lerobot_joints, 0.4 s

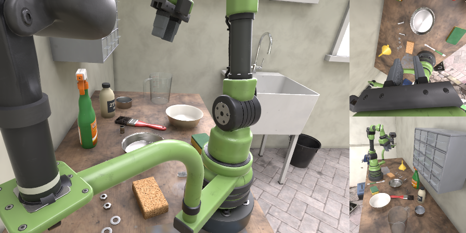R joints 22 6 80 -20 117 -53, 253 -40 400, 10 31 -95, -10 -94 -32, 26. Camera -161 422 466, 55 -71 -44, -77 -63 7
{"j1.pos": 22.1, "j2.pos": 6.5, "j3.pos": 79.7, "j4.pos": -20.0, "j5.pos": 116.7, "j6.pos": -53.2, "grip.pos": 28}

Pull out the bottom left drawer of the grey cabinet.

{"j1.pos": 31.1, "j2.pos": 26.9, "j3.pos": 74.3, "j4.pos": 18.4, "j5.pos": 102.5, "j6.pos": -51.8, "grip.pos": 28}
